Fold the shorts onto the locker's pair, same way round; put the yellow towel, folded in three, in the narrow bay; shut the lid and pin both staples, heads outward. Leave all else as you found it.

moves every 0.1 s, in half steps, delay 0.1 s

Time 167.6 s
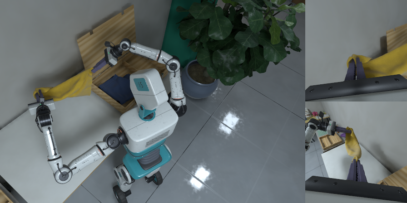C554 R444793507430567476480514597003e563763508 L371808472460531586591504541004e422834360

hold
hold
hold
hold
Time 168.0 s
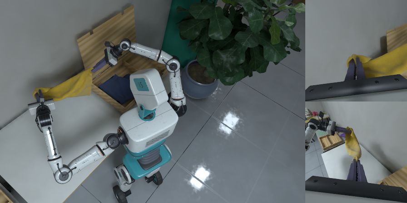C554 R444793507430567476480514597003e563763508 L371808472460531586591504541004e422834360

hold
hold
L501504492492500496540
R500500500497502500500 L507508479487500493540
R498498501492508496500e498504504 L513504462488500484540
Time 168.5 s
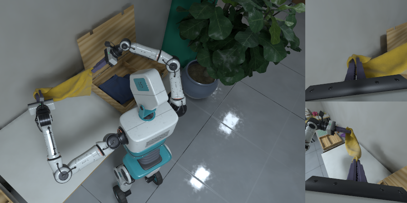C554 R444793507430567476481515597003e563763508 L371808469461536584591503541004e421833361

R497494502485516494500 L520500444489500476540
R491490505479520493500e490506503 L524496430492500473540
R488488507477522493500e484506500 L526494426495498471527
R487492510475524494500e483504495 L527496438497498470500
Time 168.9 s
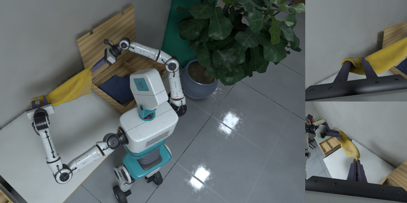C554 R443791508430567476493527596003e562764509 L376808457467547582590490542044e422834360

R487494510477524493500e487506500 L526498452497496470500
R492496506481520495500e491508507 L519500472500494467500
R495498504483516495500e497504505 L513502490504490466500
R498500504485514497500 L509506495505488468500
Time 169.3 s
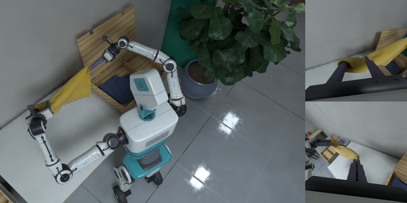C554 R441790509429567476510542590003e559765509 L381808448477554581584468545070e422834360

R498500501485512497500 L509508495505488468500
R497500502485514497500 L510510497505488468500
R495500504485514497500 L510512500505490468500
R497498502485514497500 L510514500505490468500
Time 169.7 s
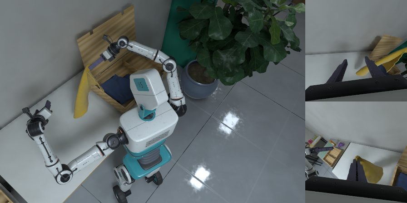C554 R440790510429566476520552583003e558766509 L383810448483555582568447550070e422834360

R498498501483514495500 L510514500505488468500
R498498501486514495500e497506505 L511514501505488468500e503510498
R497500502486514495500 L511516501507490467500
R497500502483514495500 L510518503507490467500
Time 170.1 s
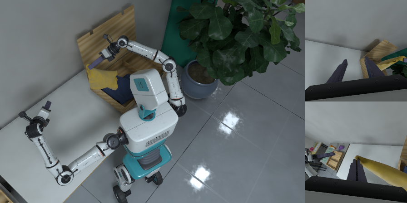C554 R439790510429566476532561573003e558766510 L385813448490555583545428552070e424836358

R498500501483514495500 L511518501504488466500
R497500502485514497500 L512518503504488466500
R497500502485514497500 L511518504505488468500
R498500501485514497500 L511518504505490468500
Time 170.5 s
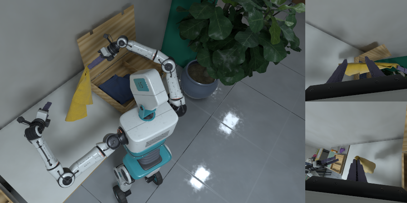C554 R439790511428565476541568561003e557766509 L388817449497553585520417552070e426838356

R498498501485514497500 L511518501507490467500
R497498502485514497500 L511516501507488467500
R497500502486514495500e499504508 L511516504505488468500
R497500502486512495500 L511516504504490469500e511510491
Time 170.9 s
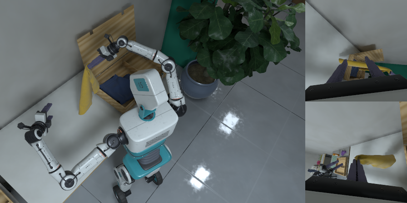C554 R438790511428565476549573548003e557767510 L390821449502549587494413549070e429839353

R498500504485512497500 L511516504503490468500e508508494
R498500501483514495500 L511514504500490467500e505504496
R497500500483514495500 L512514506495490468500
R498500501485512497500 L514514505494490467500
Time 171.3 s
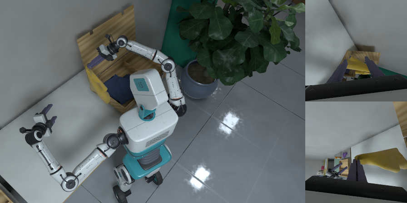C554 R438790511428564475556576534003e556767510 L393825450507548587468418547070e430840352

R498500501485512497500 L514516505494490467500
R498500501485514497500 L512516506494490467500
R498500501486514495500 L513514507497490467500
R498500501486512495500e499504508 L513514507497492467500
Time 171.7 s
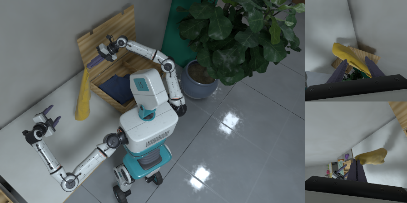C554 R437790512427564475560577521003e557767510 L395828452512549586447430547070e431840352

R498500501485512497500 L513516507494492467500
R498502504483514495500 L515516509494490467500
R500502503483512495500 L517516509495490468500e503502498
R497500500485512497500 L515516509495490468500e503504498
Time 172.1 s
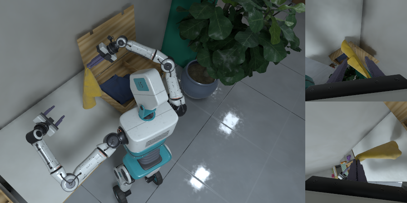C554 R437790512427563474564576504003e556767511 L399832454519548586426450544070e432839351

R498502501485514497500 L513514510496490465500e502502499
R498502501485514497500 L515514509496492465500
R498500501485512497500 L516516510495492468500
R498500501485512497500 L514516512495490468500
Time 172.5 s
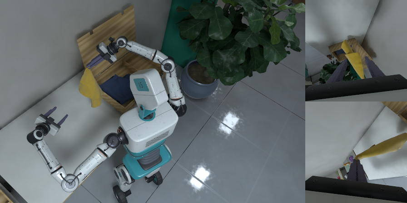C554 R436791512426562474566574489003e557767510 L402835456525545586412473540070e432839350

R498502501486512495500e501504507 L516516510495490468500
R498502501486512495500 L513514510495492471500
R498500501488510497500 L512510509496494475500
R500500500492506499500 L508508507498494481500
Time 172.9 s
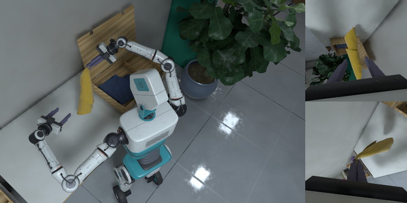C554 R436791513426562475567571477003e557768511 L405838458529542586407493535070e433838350

R500500500496504498500 L505506503499496488500
hold
R500500500
hold
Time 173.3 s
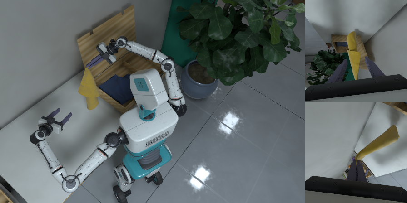C554 R436791513426562475567569474003e556767511 L406839459530541586406500533070e434838349

hold
hold
R500500500
hold
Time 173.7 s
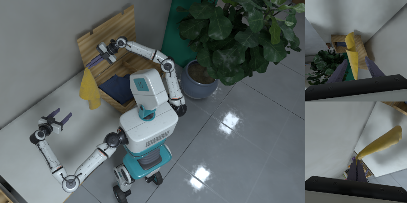C554 R436791513426562475567569474003e556767511 L406839459530541586406500533070e434838349

hold
hold
hold
hold
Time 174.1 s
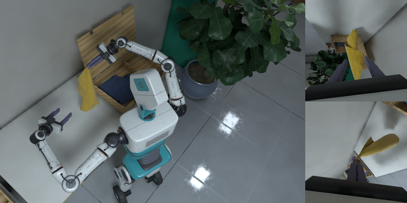C554 R436791513426562475567569474003e556767511 L406839459530541586406500533070e434838349

hold
hold
hold
hold
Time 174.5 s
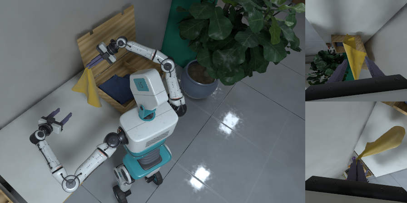C554 R436791513426562475567569474003e556767511 L406839459530541586406500533070e434838349

hold
hold
hold
hold
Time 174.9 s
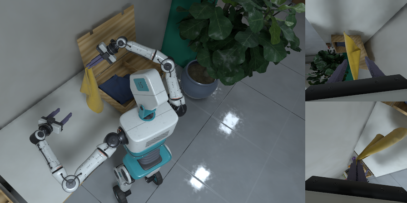C554 R436791513426562475567569474003e556767511 L406839459530541586406500533070e434838349

hold
hold
hold
hold
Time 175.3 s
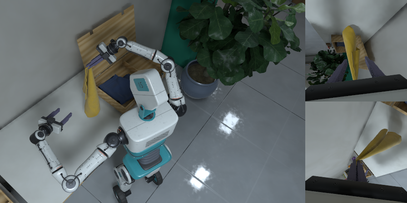C554 R436791513426562475567569474003e556767511 L406839459530541586406500533070e434838349

hold
hold
hold
hold
